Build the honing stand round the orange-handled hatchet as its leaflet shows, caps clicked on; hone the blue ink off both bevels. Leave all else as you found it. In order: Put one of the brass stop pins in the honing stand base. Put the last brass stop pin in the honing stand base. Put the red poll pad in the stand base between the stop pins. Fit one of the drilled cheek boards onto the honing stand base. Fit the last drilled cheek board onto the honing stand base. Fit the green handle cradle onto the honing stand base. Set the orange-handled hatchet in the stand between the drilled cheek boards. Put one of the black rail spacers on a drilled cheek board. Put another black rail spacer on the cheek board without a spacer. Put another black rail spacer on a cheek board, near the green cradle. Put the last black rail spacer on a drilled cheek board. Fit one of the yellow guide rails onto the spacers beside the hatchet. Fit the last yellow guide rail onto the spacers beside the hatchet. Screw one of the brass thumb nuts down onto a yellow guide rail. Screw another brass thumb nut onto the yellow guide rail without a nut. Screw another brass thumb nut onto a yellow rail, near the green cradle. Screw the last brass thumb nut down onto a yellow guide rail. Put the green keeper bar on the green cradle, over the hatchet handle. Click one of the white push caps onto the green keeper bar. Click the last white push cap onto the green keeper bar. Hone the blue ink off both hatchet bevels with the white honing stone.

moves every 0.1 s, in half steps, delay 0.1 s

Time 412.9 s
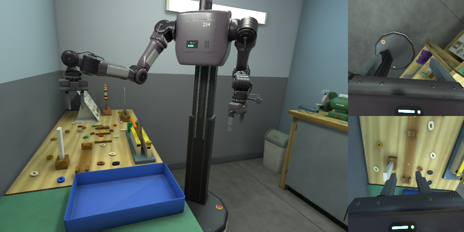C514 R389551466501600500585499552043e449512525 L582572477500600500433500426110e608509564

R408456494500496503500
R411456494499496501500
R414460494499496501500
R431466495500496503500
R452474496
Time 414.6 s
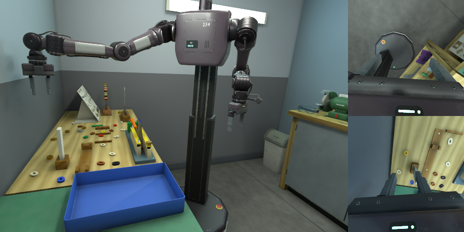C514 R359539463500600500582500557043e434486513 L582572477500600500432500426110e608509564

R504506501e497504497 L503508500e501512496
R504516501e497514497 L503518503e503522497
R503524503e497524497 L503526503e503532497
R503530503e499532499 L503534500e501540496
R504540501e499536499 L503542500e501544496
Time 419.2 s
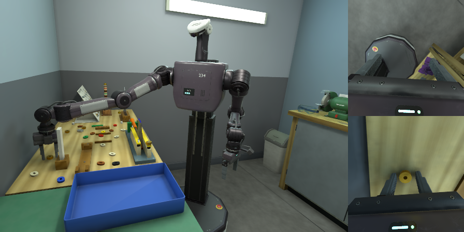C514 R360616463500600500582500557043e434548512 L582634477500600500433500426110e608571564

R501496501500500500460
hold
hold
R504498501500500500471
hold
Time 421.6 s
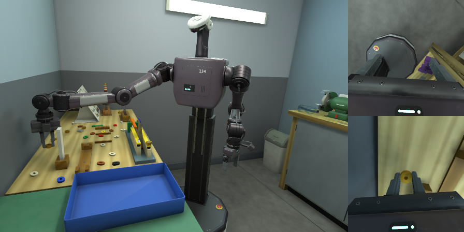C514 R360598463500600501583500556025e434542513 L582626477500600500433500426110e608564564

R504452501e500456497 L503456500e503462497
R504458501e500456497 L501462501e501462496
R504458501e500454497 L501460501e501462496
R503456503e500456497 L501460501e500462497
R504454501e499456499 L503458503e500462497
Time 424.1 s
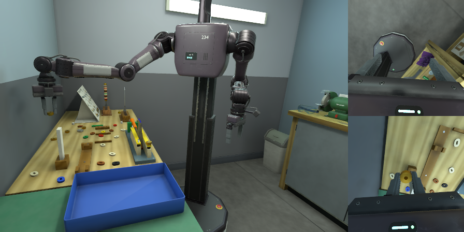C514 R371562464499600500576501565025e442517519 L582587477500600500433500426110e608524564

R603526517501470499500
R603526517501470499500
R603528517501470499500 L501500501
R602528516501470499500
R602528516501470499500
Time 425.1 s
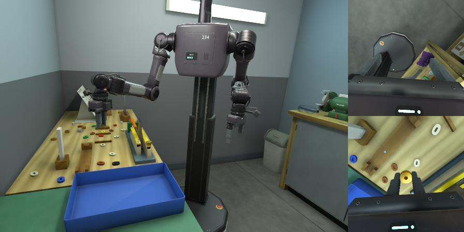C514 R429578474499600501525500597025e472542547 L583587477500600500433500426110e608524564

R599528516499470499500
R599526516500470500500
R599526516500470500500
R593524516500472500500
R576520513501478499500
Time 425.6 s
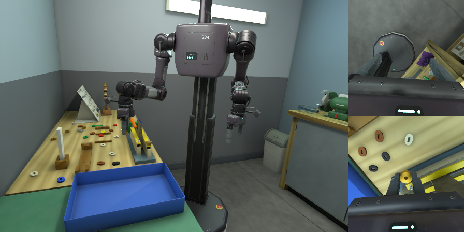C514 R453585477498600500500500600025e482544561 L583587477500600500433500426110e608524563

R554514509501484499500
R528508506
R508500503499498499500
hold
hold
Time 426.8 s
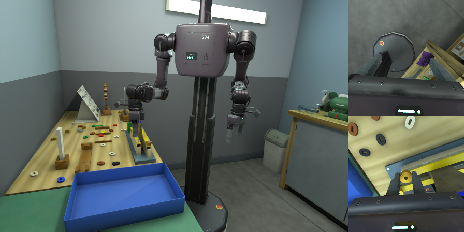C514 R460587478499600500492500600025e484544563 L583587477500600500433500426110e608524563

hold
R501500501
R507502502
R510504502
R511504503
R511504503
R510504502
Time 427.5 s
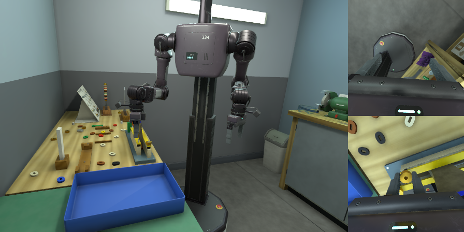C514 R462589478499600500492500600025e484544564 L583587477500600500433500426110e608524563

R510504502
R511504503
R508506503
R504508501
R501510501
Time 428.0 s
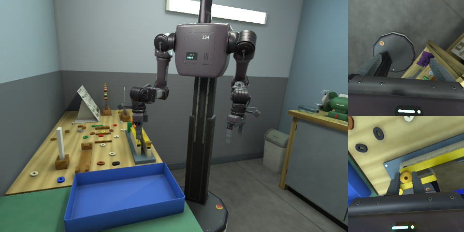C514 R464591478499600500492500600025e484544565 L583587477500600500433500426110e608524563

R500512503
R500510503
R501510501
R501510501
R501508501
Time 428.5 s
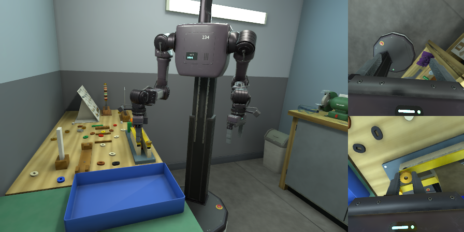C514 R464594478499600500492500600025e486544565 L583587477500600500433500426110e608524563

hold
hold
R499500501
hold
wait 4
R499500501499542501500
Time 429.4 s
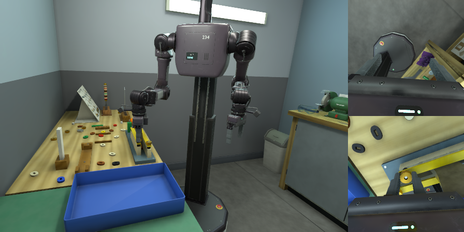C514 R464594478499600500492500600025e486544565 L583587477500600500433500426110e608524563

R499500501499584501500
R499498501499598501500
R499498501499600501500
R499498501499600501500
R499498501499598501500
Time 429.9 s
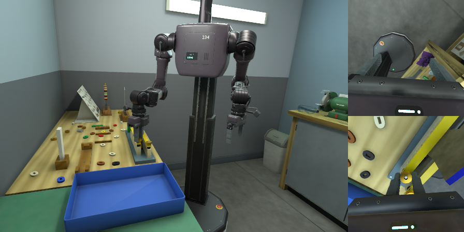C514 R464594478500600501566500575025e480544563 L583587477500600500433500426110e608524563

R499498501499598501500
R499498501499592501513
R499498501500556503500
R497500503500510503500
R497500503499458501500
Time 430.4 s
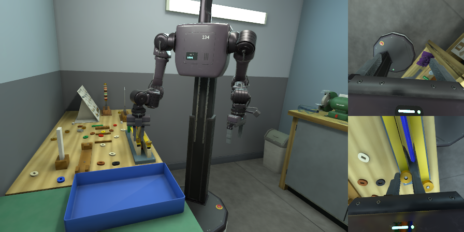C514 R464594478500600501599500514025e476543560 L583587477500600500433500426110e608524563

R499498501499418501500
R501498501501402501500
R501500501501400501500
R501500501500402500500
R503498503501402499500
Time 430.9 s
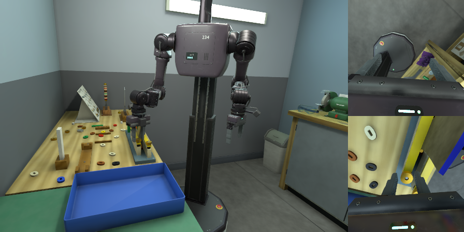C514 R463594478499600501560500580038e482544564 L583587477500600500433500426110e608524563

R501498501501400499500
R501500501500400500500
R501500501500402500500
R501498501501402499462
R501498501501402499500
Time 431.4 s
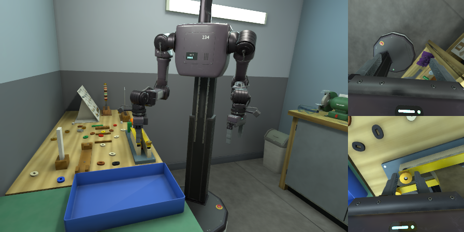C514 R464594478499600500469499595038e487544565 L583587477500600500433500426110e608524563

R500500503500408500500
R501500501500444500500
R500498503500482500500
hold
hold
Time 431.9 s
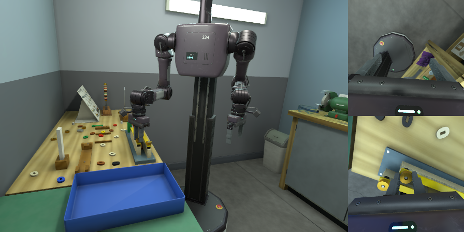C514 R464594478499600500425499566026e489544565 L583587477500600500433500426110e608524563

hold
hold
R500498503500542500500
R500498503500584500500
R500498503500600500500
R500498503499600501500
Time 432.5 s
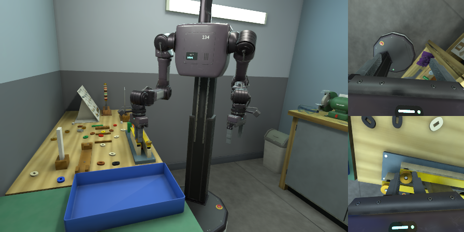C514 R464594478499600500457499590026e487544565 L583587477500600500433500426110e608524563

R500498503499598501500
R500498503499598501500
R500498503499600501500
R499498501499600501500
R499498501499598501500
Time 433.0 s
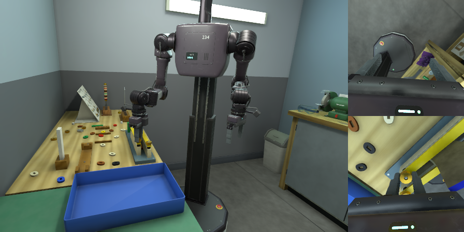C514 R464594478499600501549499587026e481544563 L583587477500600500433500426110e608524563

R499498501497598503500
R499498501497600503500
R499498501499592501512
R499498501499556501500
R499498501499510501500
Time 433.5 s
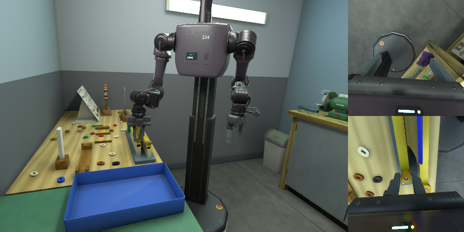C514 R464594479500600501599500515026e476543560 L583587477500600500433500426110e608524563

R499498501499458501500
R499498501500418503500
R500498503501402501500
R501498501501400499500
R503498500501400499500
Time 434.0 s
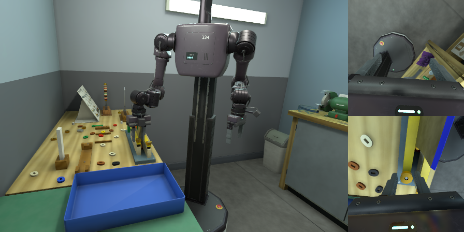C514 R463594479499600501574500568038e480544563 L583587477500600500432500426110e608524563

R501500501500400500500
R501500501500400500500
R500500503500402500500
R501498501501402499500
R501498501501402499462
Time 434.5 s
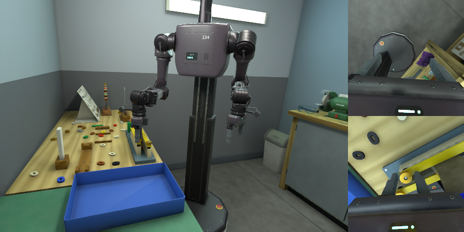C514 R464594479499600500487500599038e486544565 L583587477500600500432500426110e608524563

R501500501500402500500
R500500503500408500500
R501498501500442500500
R500498503
hold
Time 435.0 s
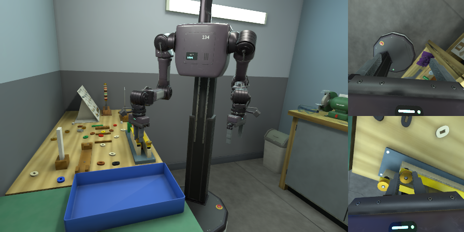C514 R464594478499600500424499565027e489544565 L583587477500600500433500426110e608524563

hold
hold
hold
R499498501500546500500
R499498501500592500500
R499498501500608500500
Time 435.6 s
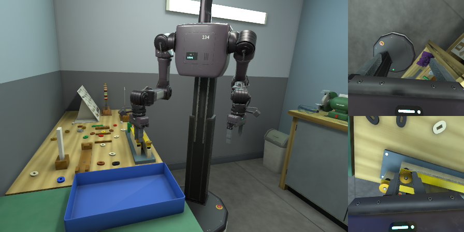C514 R464594478499600500450499587027e487544565 L583587477500600500433500426110e608524563

R499498501499610501500
R499498501499610501500
R499498501499610501500
R499498501499610501500
R499498501499610501500
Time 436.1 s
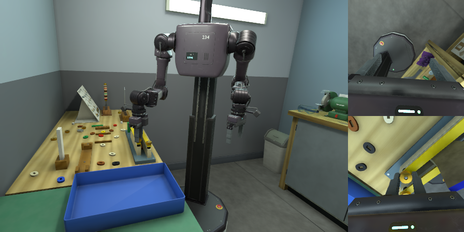C514 R464594478500600501551499586027e481544563 L583587477500600500433500426110e608524563

R499498501497610503500e482498493
R499498501497600503511
R499498501499560501500
R499498501499514501500
R499498501500460503500
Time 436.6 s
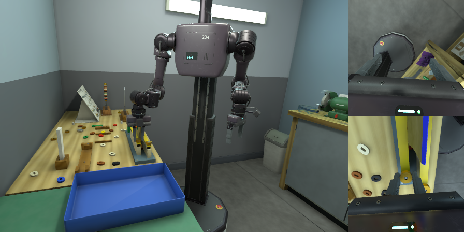C514 R464594478500600500594500535038e478544561 L583587477500600500432500426110e608524563

R500498503501418501500
R501498501500402500500
R501498501500400500500
R503500503501400499500
R501500501501400499500
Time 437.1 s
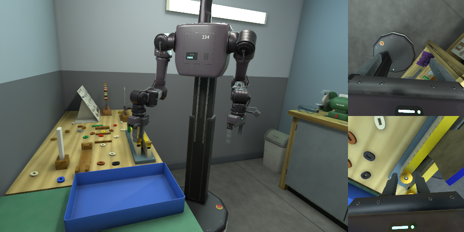C514 R464594479499600501533500594038e483544564 L583587477500600500433500426110e608524563

R501500501500402500500
R501498501500402500462
R501498501501402499500
R501500501501408499500
R500500503500442500500
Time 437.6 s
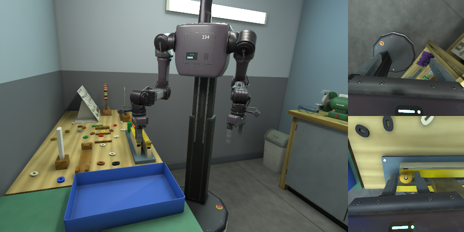C514 R464594478499600500440499580027e488544565 L583587477500600500433500426110e608524563

hold
R500498503
hold
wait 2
R500498503500548500500
R500498503500594500500
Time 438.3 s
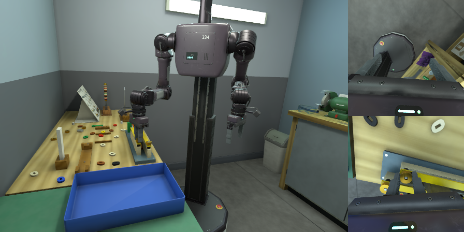C514 R464594478499600500441499581026e488544565 L583587477500600500433500426110e608524563

R500498503499608501500
R500498503499608501500
R500498503499610501500
R500498503499610501500
R499498501497610500500
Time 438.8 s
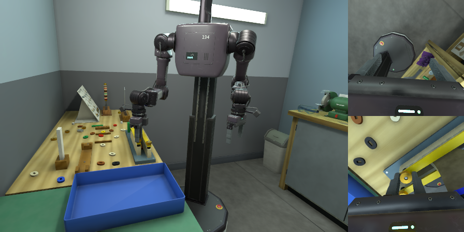C514 R464594479500600501549499587026e482544563 L583587477500600500433500426110e608524563

R499498501497608503500
R499498501497608503500
R499498501499602501512
R499498501499562501500
R499498501500510503500
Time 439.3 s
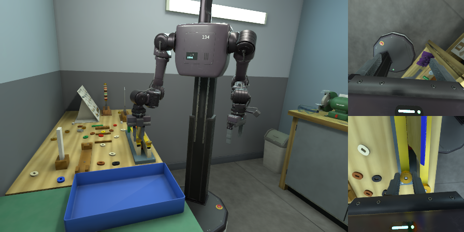C514 R464594479500600500599500517026e477543560 L583587477500600500433500426110e608524563

R499498501500454503500
R500498500500410500500
R501498501501394499500
R501498501501390499500
R501500501500390500500
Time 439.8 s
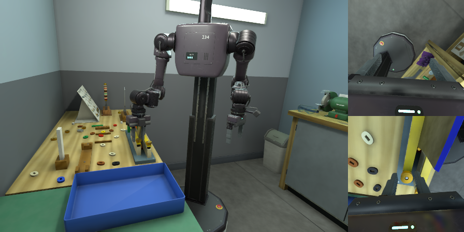C514 R463594478499600501560500580038e481544563 L583587477500600500432500426110e608524563

R501500501500390500500
R501498501500392500500
R501498501501392499462
R501500501501390499500
R501500501500398500500
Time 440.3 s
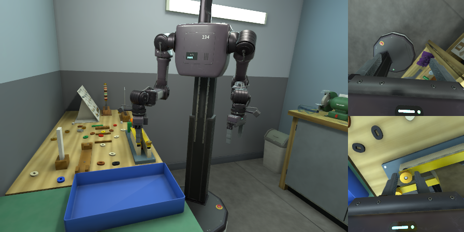C514 R464594478499600500460499592038e487544565 L583587477500600500433500426110e608524563

R500500503500438500500
R500498503500480500500
hold
hold
hold
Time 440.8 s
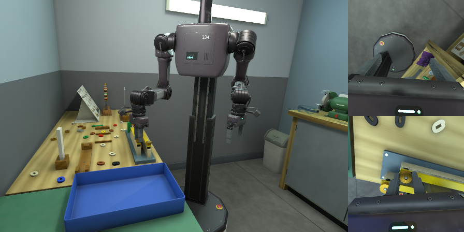C514 R464594478499600500436500577027e489544565 L583587477500600500433500426110e608524563

hold
R500498503500542500500
R500498503500586500500
R500498503499600501500
R500498503499600501500
R500498503499600501500
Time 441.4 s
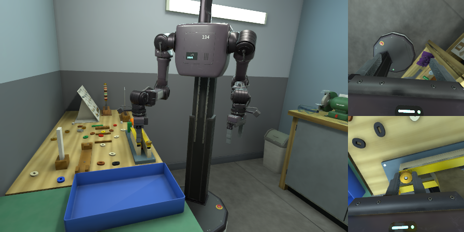C514 R464594478499600500511500599027e485544565 L583587477500600500433500426110e608524563

R499498501499598501500
R499498501499598501500
R499498501499600501500
R499498501499600501500
R499498501497592503511
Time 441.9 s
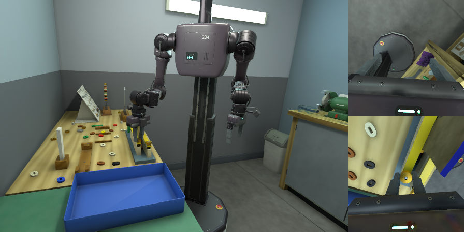C514 R464594479500600501582499557027e479544562 L583587477500600500433500426110e608524563

R499498501497556503500
R499498501499510501500
R499498501499458501500
R501498501500418500500
R501498501501402501500
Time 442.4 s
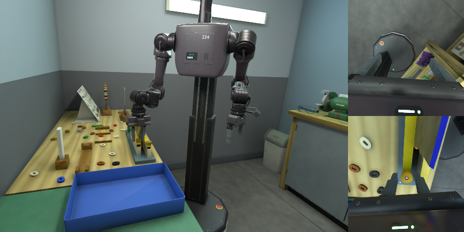C514 R464594479500600500578500563038e479544562 L583587477500600500432500426110e608524563

R501498501500400500500
R501500501501400499500
R501500501500400500500
R501500501500402500500
R501498501500402500462
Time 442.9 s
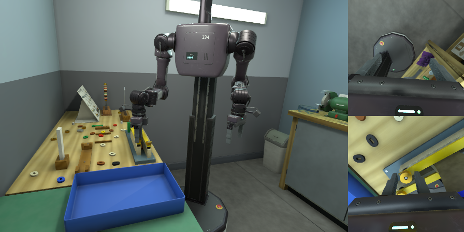C514 R464594478499600500484500599038e485544565 L583587477500600500433500426110e608524563

R500498503501400499500
R501500501501408499500
R501500501500444500500
hold
R500498503500498500500
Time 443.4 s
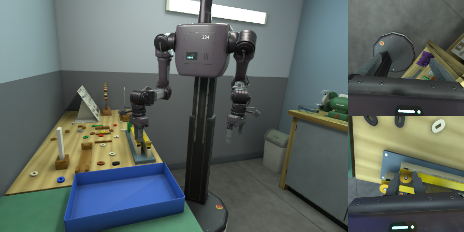C514 R464594478499600500436499577026e488544565 L583587477500600500433500426110e608524563

hold
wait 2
R500498503500544500500
R500498503500586500500
R500498503499600501500
R500498503499598501500
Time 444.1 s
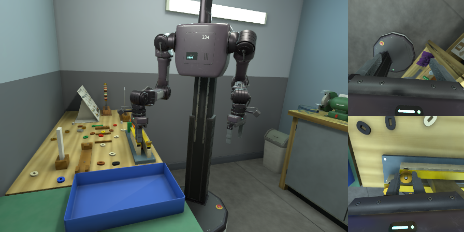C514 R464594478499600500472499596026e485544565 L583587477500600500433500426110e608524563

R499498501499598501500
R499498501499600501500
R499498501499600501500
R499498501499598501500e485500493
R499498501499598501500
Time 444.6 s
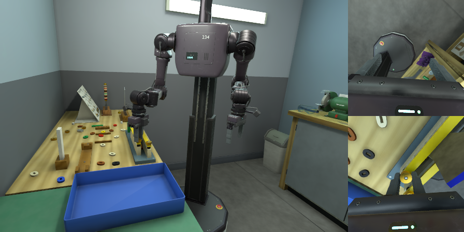C514 R464594479499600501562500579025e480544563 L583587477500600500433500426110e608524563

R499498501499592501513
R499498501499556501500
R499498501499510501500
R499498501499458501500
R500498500499418501500
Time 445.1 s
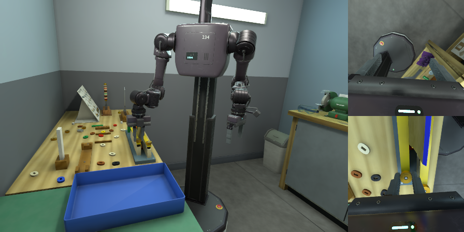C514 R464594479500600501591500542037e479544562 L583587477500600500433500426110e608524563

R501498501500402500500
R503498503501400499500
R501498501500400500500
R500500500500400500500
R501500501500402500500
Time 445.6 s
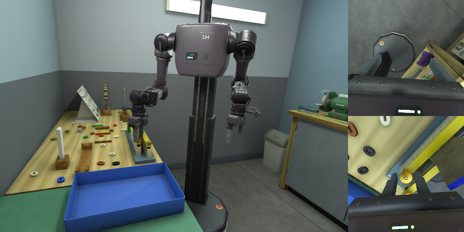C514 R464594479499600500521500598038e484544565 L583587477500600500433500426110e608524563

R501498501500402500462
R501498501503402500500
R500500503503408500500
R500500503500444500500
R500500503500482500500
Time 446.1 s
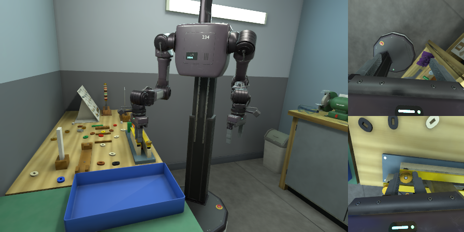C514 R464594478499600501437499578026e488544565 L583587477500600500433500426110e608524563

hold
hold
hold
hold
R500500503500546500500
R500500503497592500500
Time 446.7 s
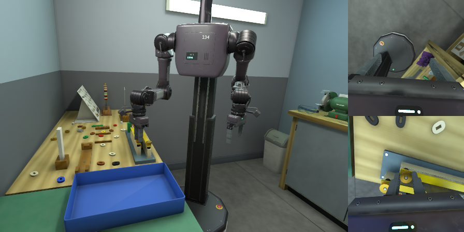C514 R464594478499600501455499589026e488544565 L583587477500600500433500426110e608524563

R500500503497608500500
R500500503499610501500
R500500503500610500500
R500500503500608500500
R499500501499608501500
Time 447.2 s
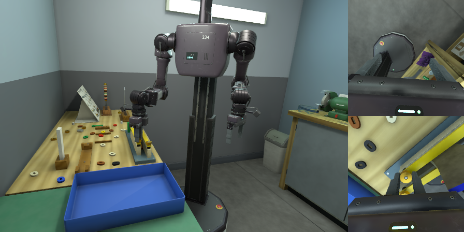C514 R464594478499600501546500589026e482544564 L583587477500600500433500426110e608524563

R499498501499610501500
R499498501499610501500
R500498500499600501513
R500498500499560501500
R499498499499512501500
